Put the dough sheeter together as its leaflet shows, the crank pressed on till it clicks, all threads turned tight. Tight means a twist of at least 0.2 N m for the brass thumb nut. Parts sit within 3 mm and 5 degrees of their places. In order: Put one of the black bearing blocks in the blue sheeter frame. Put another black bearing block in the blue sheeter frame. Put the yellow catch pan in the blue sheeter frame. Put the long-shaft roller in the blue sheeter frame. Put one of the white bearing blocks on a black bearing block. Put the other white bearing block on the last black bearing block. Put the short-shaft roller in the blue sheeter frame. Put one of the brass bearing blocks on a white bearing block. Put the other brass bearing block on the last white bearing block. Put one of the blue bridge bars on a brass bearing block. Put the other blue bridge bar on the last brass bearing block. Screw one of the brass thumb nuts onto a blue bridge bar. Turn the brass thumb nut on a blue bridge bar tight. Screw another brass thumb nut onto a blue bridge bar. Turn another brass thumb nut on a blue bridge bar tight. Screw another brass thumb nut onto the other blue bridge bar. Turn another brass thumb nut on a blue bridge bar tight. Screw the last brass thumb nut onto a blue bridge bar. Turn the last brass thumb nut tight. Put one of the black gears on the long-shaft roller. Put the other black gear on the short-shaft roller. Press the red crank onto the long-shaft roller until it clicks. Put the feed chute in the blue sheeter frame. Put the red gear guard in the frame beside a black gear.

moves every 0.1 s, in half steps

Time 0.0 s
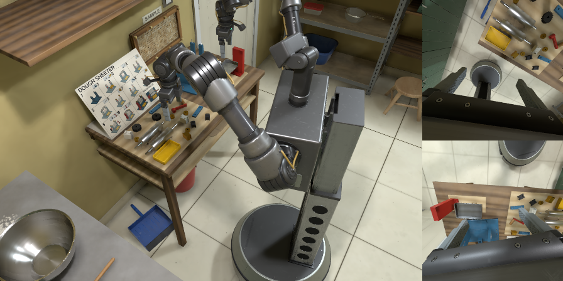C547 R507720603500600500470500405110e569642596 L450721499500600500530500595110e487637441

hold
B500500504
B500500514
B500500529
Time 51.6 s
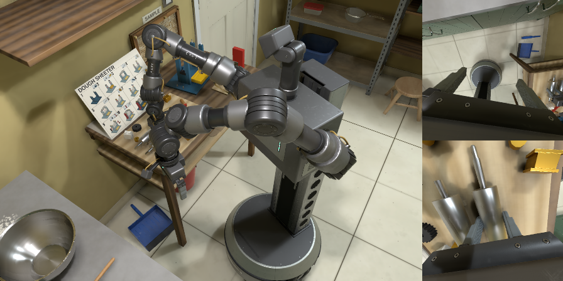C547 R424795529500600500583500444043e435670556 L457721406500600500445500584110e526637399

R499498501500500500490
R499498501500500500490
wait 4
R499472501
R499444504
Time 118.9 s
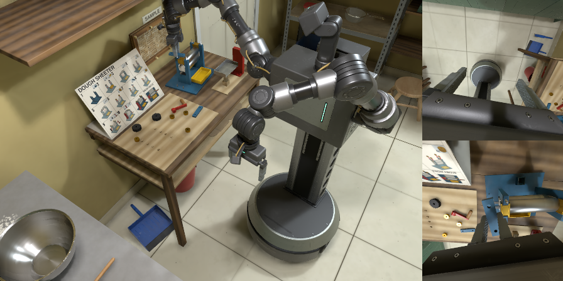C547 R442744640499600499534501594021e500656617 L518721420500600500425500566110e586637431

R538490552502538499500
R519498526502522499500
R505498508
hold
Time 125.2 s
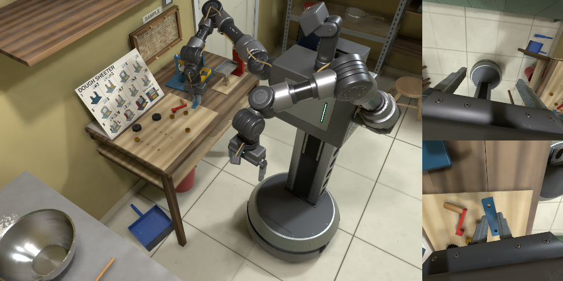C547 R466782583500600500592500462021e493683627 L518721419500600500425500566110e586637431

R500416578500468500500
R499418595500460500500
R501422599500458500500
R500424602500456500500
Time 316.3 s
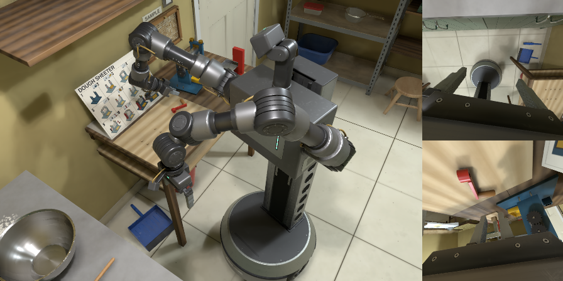C547 R439777594558571541443499582024e423668552 L462721397500600500435500576110e531637399

R502526449492522509500
R501512476
hold
hold
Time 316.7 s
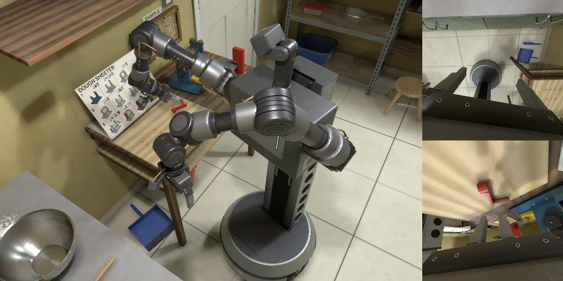C547 R439780587558574533451500587024e424668555 L462721397500600500435500576110e531637399

hold
R502520499
R502540499
R501552502
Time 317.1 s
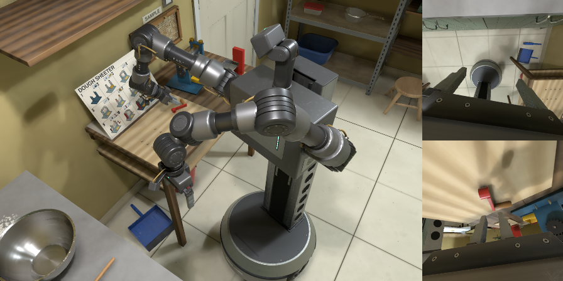C547 R440785587558574533451500587024e423672556 L462721397500600500435500576110e531637399

R498552501
R502548499
R502540499
R502524499
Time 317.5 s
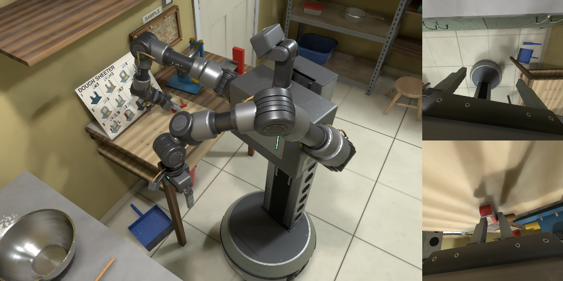C547 R440795587558574533451500587024e420681557 L462721397500600500435500576110e531637399

hold
hold
R500500500500500500476
hold
hold
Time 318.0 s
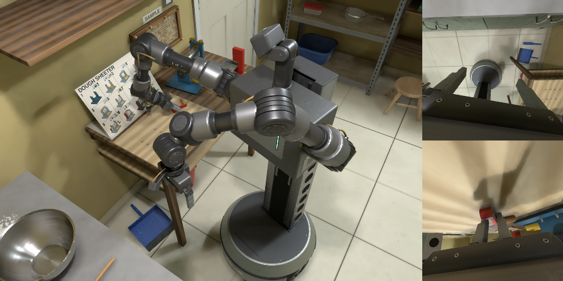C547 R440795587558574533451500587012e420683558 L462721397500600500435500576110e531637399

hold
hold
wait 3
R502474499
R500450497498500501500
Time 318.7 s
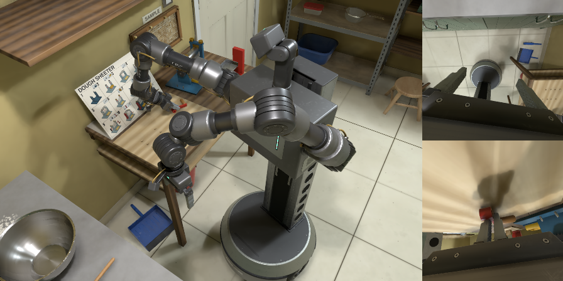C547 R440794587558574533451500587007e421681557 L462721397500600500435500576110e531637399

R499430493497498503500
R499420483493496504500
R496414461485492507500
R493412438475488513500e560392491
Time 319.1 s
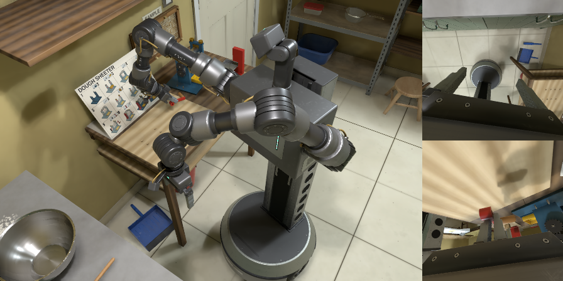C547 R439778583554579530448503585007e428664557 L462721397500600500435500576110e531637399

R491414424470484517500e579392507
R489414415467482520500e598410546
R488416414467478523500e609438578
R486418415469476526500e608466592
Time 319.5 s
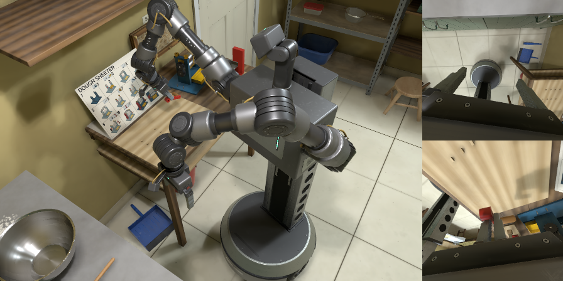C547 R436760565538591516436513575007e448644565 L462721397500600500435500576110e531637399

R486416415475474529500e598492593
R482414413479474531500e584504578
R485418416482476531500e563510557
R484424422484478531500e547510541
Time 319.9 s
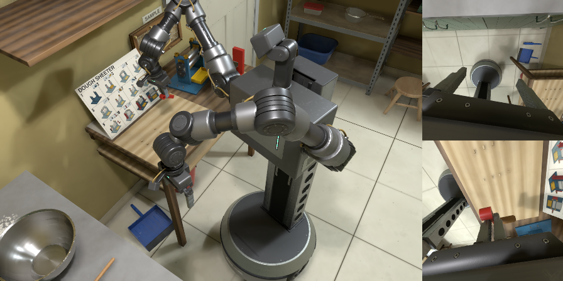C547 R433742548514599506420508560007e466643581 L462721397500600500435500576110e531637399

R487440438488484526500e528514531
R491460458491490518500e516508516
R495480478496494508500e507502505
Re501498502
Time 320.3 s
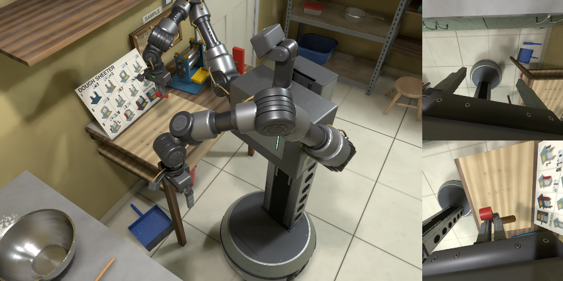C547 R432733539500600500415500553007e471645585 L462721397500600500435500576110e531637399

hold
hold
hold
B497500500
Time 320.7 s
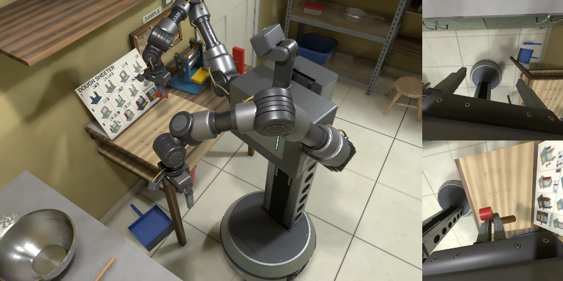C547 R432733538500600500415500552007e470645585 L462721397500600500435500576110e531637399

B488500500
R501498502 B476500499
B464500499
R509496508498500501500 B453500498
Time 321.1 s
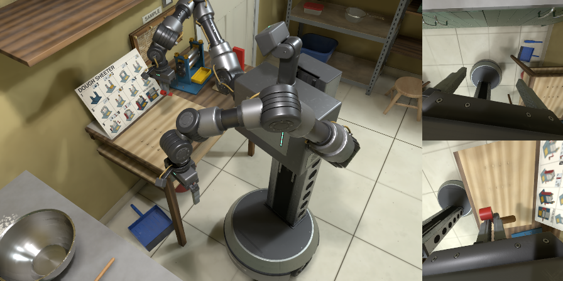C547 R438733544501600501415500552007e477644591 L468722403500600500435500576110e538637405

B445500498
B439500498
B438500498
B438500497
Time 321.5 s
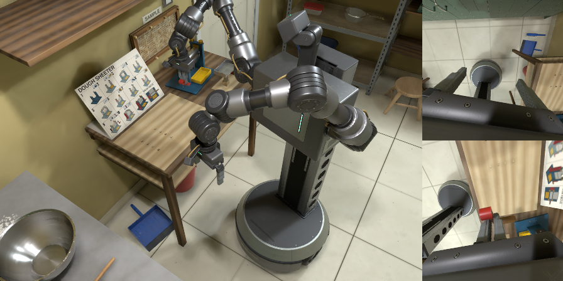C547 R459733562500600500415500553007e498645609 L488721421500600500435500576110e557637422

B443500498
B448500498
B456500498
B467500499
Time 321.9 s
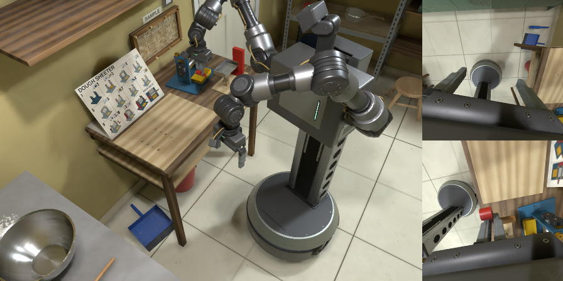C547 R477732578500600500415500553007e516645624 L505721437500600500436500576110e574637437

B480500500
B492500498
B499500490
B501500475
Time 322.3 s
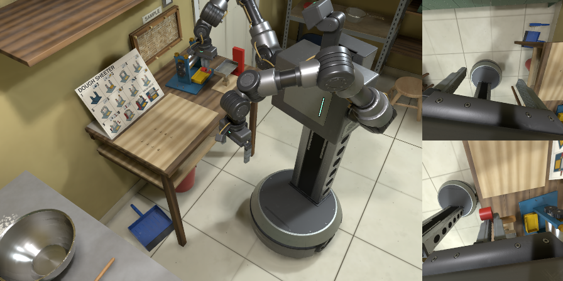C547 R481733583500600500416500554007e521645629 L508721441500600500437500577110e577637441

B501500458
R504498507 L502496509 B500500445
B500500437
B500500433
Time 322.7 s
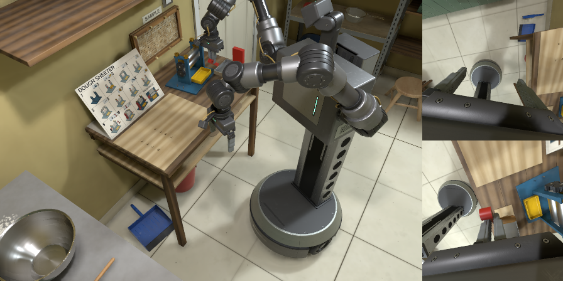C547 R492733602500600500426500567007e538645641 L496721458500600500449500586110e564637447

L498502499 B500500435
B500500442
B500500452
L501498498 B500500466
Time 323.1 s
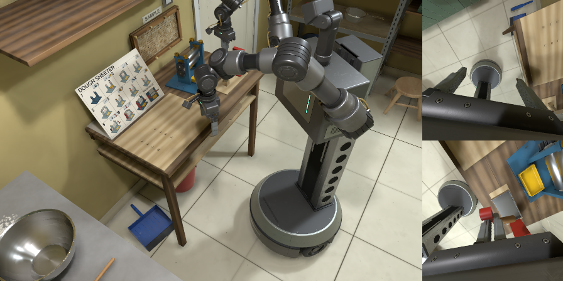C547 R507733622500600500439500579007e560645652 L485721479500600500466500594110e550637457

L502498497 B500500484
hold
R497498494 L499502493
hold
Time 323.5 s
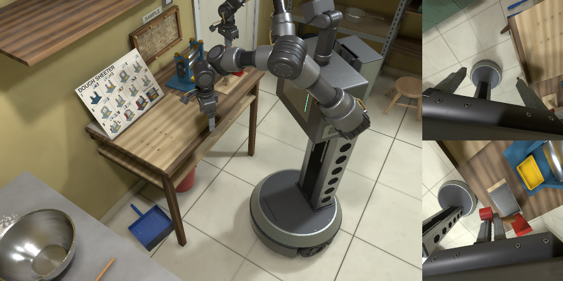C547 R510733625500600500441500581007e564645653 L484721482500600500468500595110e548637458

R500500500
hold
hold
hold
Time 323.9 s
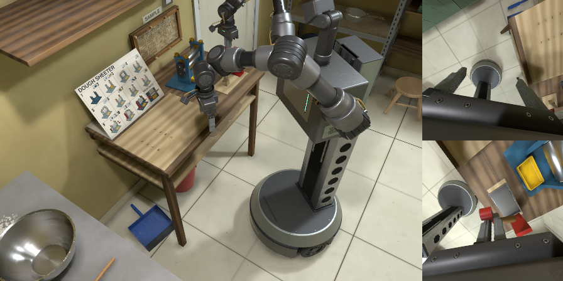C547 R510733625500600500441500581007e563645653 L484721482500600500468500595110e549637458

hold
R505512525497508505500
R510526555493520512500
R507542585489530521500
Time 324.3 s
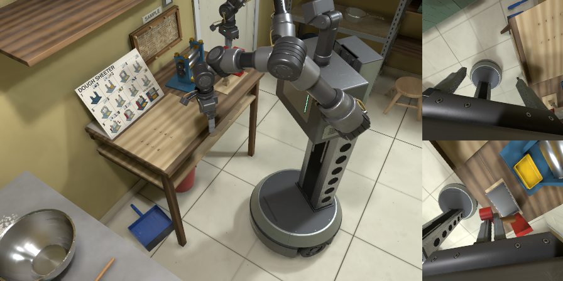C547 R510735629496600498446500584007e568650657 L484721482500600500468500595110e548637458

R500554606489538526500e589578549
R489562614490542528500e583578539
R476566614492544532500
R462568611496546534500
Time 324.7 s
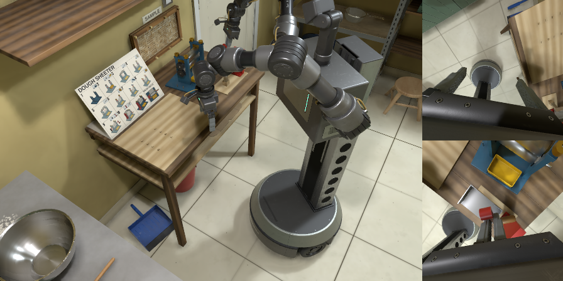C547 R508748652474596493473500596007e585667667 L484721482500600500468500595110e549637458

R450570612497548535500
R442570610498546533500
R435570606500546534500
R430568603505546534500
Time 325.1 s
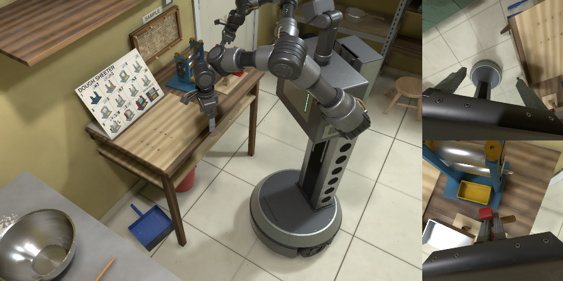C547 R496763675452587502506500600007e589683672 L484721482500600500468500595110e549637458

R424568600507546533500
R424564593510544532500
R425560587511542531500e451570515
R440548570510532523500
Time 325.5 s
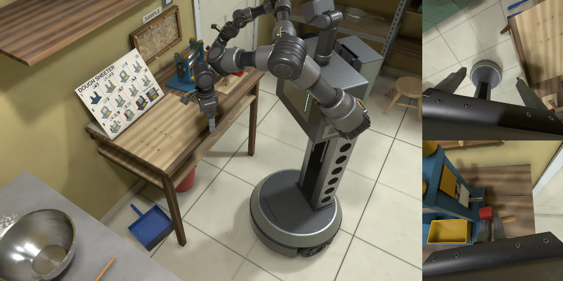C547 R480777695437574524536500593007e580698676 L484721482500600500468500595110e549637458

R460530549509522516500
R482512525506512510500
R494500508
hold
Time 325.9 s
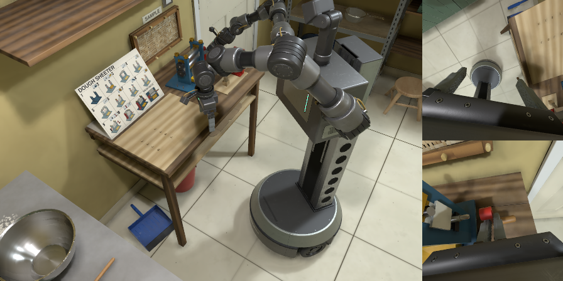C547 R475782701435568534546500589007e575702677 L484721482500600500468500595110e548637458

hold
hold
R493502492
R487502482498500499500
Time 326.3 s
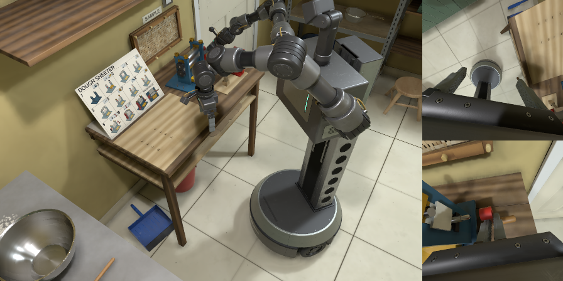C547 R474782701435568534546500589007e574702677 L484721482500600500468500595110e548637458

R486502479
R489500483
R495500488
hold
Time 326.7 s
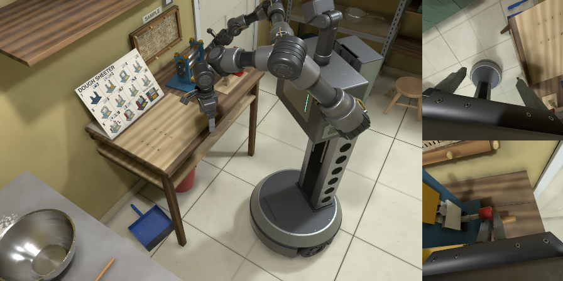C547 R472782697435569533546500589007e572702677 L484721482500600500468500595110e548637458

hold
hold
R499500497
R497500494
R496498491
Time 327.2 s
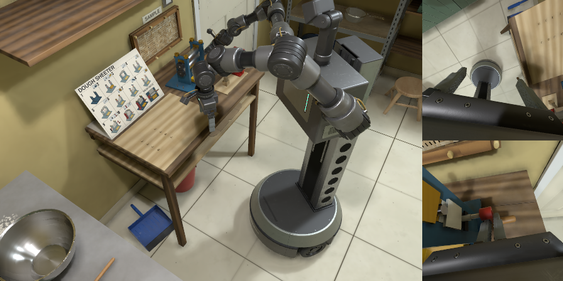C547 R471783697435569533546500589007e571702677 L484721482500600500468500595110e548637458

R495498488
R495498488
R493498487
R495498488
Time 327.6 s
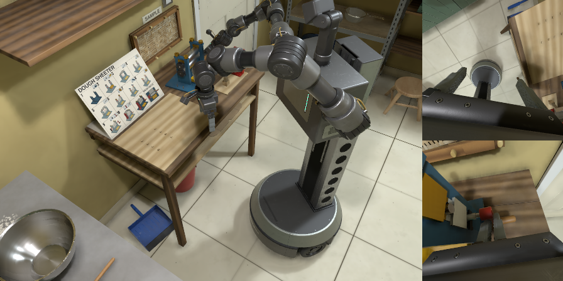C547 R470783694435569533546500589007e570703677 L484721482500600500468500595110e548637458

R497498489
R496498491
R494498490
R496498491
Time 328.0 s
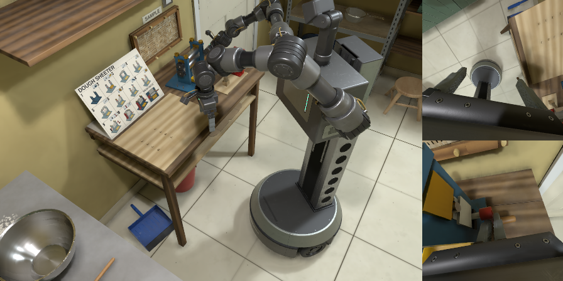C547 R469783693435569533546500589007e569703677 L484721482500600500468500595110e548637458

R497498492
hold
R501498498
hold
hold
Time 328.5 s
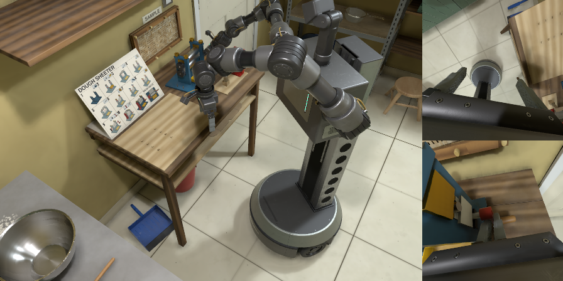C547 R469783692435569533546500589007e569703677 L484721482500600500468500595110e548637458

hold
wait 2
R497498494
R494498490
R491498486
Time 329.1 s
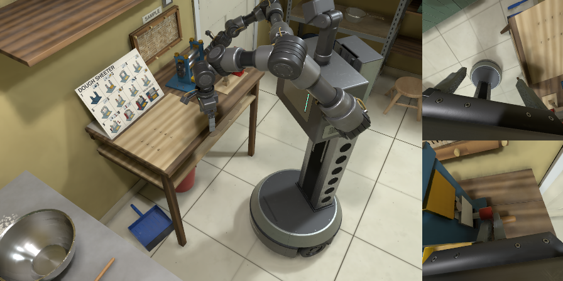C547 R469783692435569533546500589007e569703677 L484721483500600500468500595110e548637458

R491498484
hold
R492498485500498500500
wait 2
R490498481
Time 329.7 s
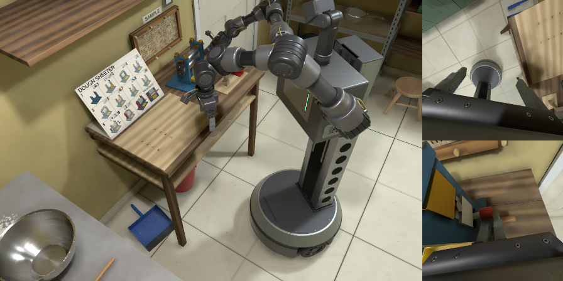C547 R469783692436569534547500588007e569703677 L484721483500600500468500595110e548637458

R489498478
R488498476
hold
hold
R490498484
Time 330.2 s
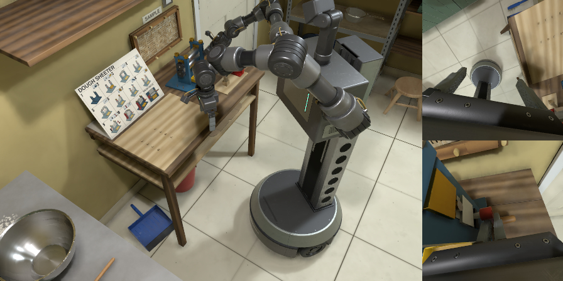C547 R469783692436569535547500588007e568703677 L484721483500600500468500595110e548637458

R493498487
R495498493
R497498496
R500498500
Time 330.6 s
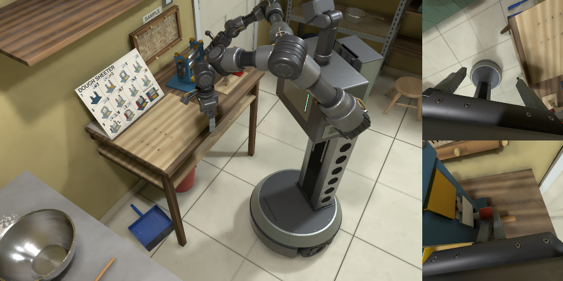C547 R469783692435569534546500589007e568702677 L484721482500600500468500595110e549637458

R501498503
R502498505 L500500500
R504498505
hold
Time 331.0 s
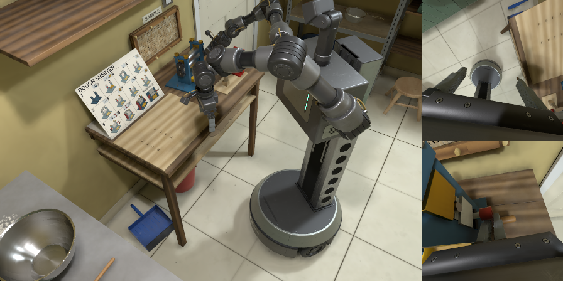C547 R469783692435569533545500589007e569702677 L484721482500600500468500595110e549637458

hold
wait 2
R503498504
hold
hold
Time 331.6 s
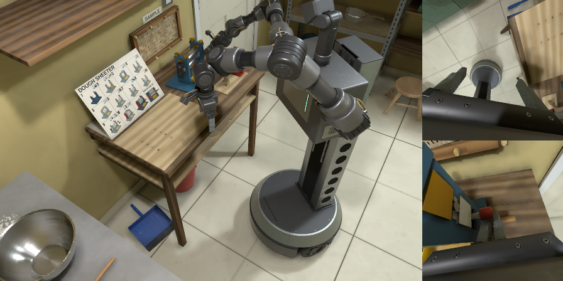C547 R469783693435569533545500589007e569702677 L484721482500600500468500595110e548637458

R503498499
R500498496
R499498493 L501500498
R498498495500500500513
hold
